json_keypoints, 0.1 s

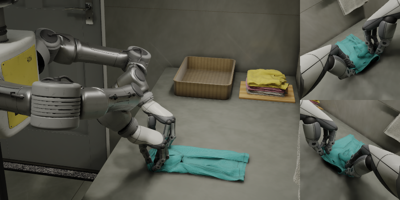R 560 -42 20, 4 18 -98, 98 19 7, 1, tips 17 40 136, 26 56 136, 6 58 135, -12 52 132. L 559 69 20, 5 -18 -98, -98 17 -8, 2, tips 16 -37 135, 26 -54 136, 7 -57 135, -11 -52 132. Base. Camera 810 -1219 726, -20 90 -38, 98 22 0
{"right": {"points": [555.5, -63.6, 138.3, 549.6, -44.0, 19.6, 570.1, -40.1, 21.0], "thumb": [16.7, 40.1, 135.7], "index": [25.9, 56.1, 136.0], "middle": [6.4, 58.4, 135.4], "ring": [-11.5, 51.8, 131.9]}, "left": {"points": [553.6, 91.0, 137.5, 548.6, 71.1, 18.8, 570.4, 67.4, 20.5], "thumb": [16.3, -37.4, 135.0], "index": [25.6, -54.3, 135.5], "middle": [6.8, -57.2, 135.2], "ring": [-11.5, -51.9, 131.5]}, "base": [0.0, 0.0, 0.000]}

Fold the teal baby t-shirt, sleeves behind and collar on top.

{"right": {"points": [555.7, -63.9, 135.6, 549.8, -44.1, 17.0, 569.4, -40.4, 18.3], "thumb": [19.2, 62.0, 127.7], "index": [22.8, 45.6, 131.5], "middle": [6.4, 51.3, 132.9], "ring": [-11.5, 51.8, 131.6]}, "left": {"points": [554.0, 91.4, 134.6, 549.5, 71.3, 16.0, 569.1, 68.0, 17.5], "thumb": [20.8, -72.8, 119.5], "index": [20.5, -37.3, 127.0], "middle": [5.7, -49.1, 130.8], "ring": [-11.5, -51.5, 131.4]}, "base": [0.0, 0.2, 0.000]}
